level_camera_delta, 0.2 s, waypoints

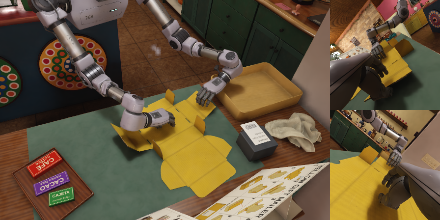R 36 866 748, 30 93 22, 75 -37 55, 27, tips 16 30 122, 23 72 125, 5 72 125, -13 73 122, -34 73 109. L 229 851 894, -29 93 -23, 73 37 58, 36, tips 15 -21 124, 23 -72 125, 5 -72 125, -13 -73 122, -34 -73 109. Base. Camera 888, 4 72 69, 100 -5 0

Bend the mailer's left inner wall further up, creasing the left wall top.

R491507497500500500512t498488503i500500501m500500500r500500500l500500500 L473498481500500500499t500500500i500500500m500500500r500499500l500500500 B500500500
